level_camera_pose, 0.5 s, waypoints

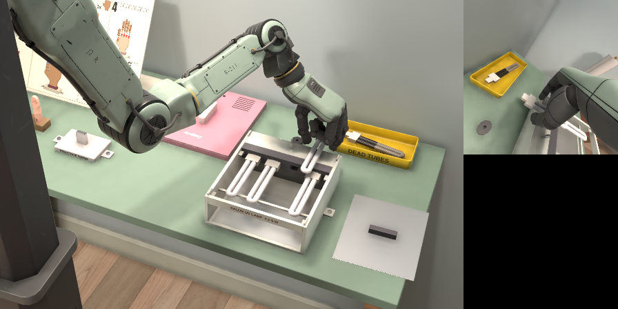R 203 922 1161, 3 100 -2, 92 -3 -40, 23, tips 19 27 149, 20 85 150, 8 52 86, -13 48 78. Base. Camera 1017, 1 64 77, 100 -1 0
R551731540503600498592497460023t500500500i500500500m500500500r500500500 B500500500

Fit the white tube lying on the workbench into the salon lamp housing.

R550731540504600498592496460022t500501500i500499500m500500503r500500501
